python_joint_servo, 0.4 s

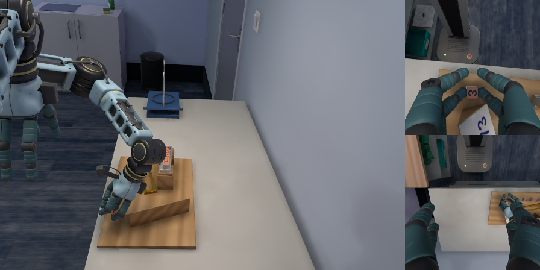R joints 116 26 -78 120 123 -98 8, 283 -33 402, 0 0 -100, 0 100 0, 112, tips 19 -66 131, 19 66 131, -19 66 131, -19 -66 131. L joints 69 41 -96 92 98 -88 -35, 359 169 66, -50 -4 -87, -8 100 0, 11, tips 19 14 131, 19 -13 131, -19 -16 131, -19 16 131. Torso joints 758. Camera 508 -535 746, 11 85 -52, 99 -8 8
right.servo_j([2.032, 0.459, -1.358, 2.086, 2.141, -1.708, 0.141])
right.gripper.move(0.112)
right.move_thumb(0.019, -0.066, 0.131)
right.move_index(0.019, 0.066, 0.131)
right.move_middle(-0.019, 0.066, 0.131)
right.move_ring(-0.019, -0.066, 0.131)
left.servo_j([1.201, 0.717, -1.669, 1.611, 1.704, -1.536, -0.617])
left.gripper.move(0.011)
left.move_thumb(0.019, 0.014, 0.131)
left.move_index(0.019, -0.013, 0.131)
left.move_middle(-0.019, -0.016, 0.131)
left.move_ring(-0.019, 0.016, 0.131)
torso.move(0.758)

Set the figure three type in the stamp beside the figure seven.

left.servo_j([1.376, 0.798, -1.693, 1.651, 1.606, -1.759, -1.090])
left.gripper.move(0.013)
left.move_thumb(0.019, 0.015, 0.132)
left.move_index(0.019, -0.015, 0.132)
left.move_middle(-0.019, -0.014, 0.131)
left.move_ring(-0.019, 0.013, 0.131)
